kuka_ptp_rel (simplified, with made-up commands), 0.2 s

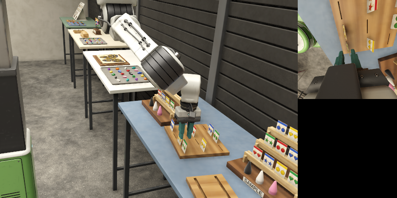R joints 89 81 -136 138 48 -69 -20, 587 -143 90, 0 1 -100, 99 -16 0, 24. Torso joints 589. Base. Camera 50 -1043 671, 35 86 -38, 93 -36 5

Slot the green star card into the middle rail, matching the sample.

PTP_REL {A1 0.14, A2 -0.32, A3 -0.45, A4 -0.64, A5 -0.40, A6 0.39, A7 -0.36}
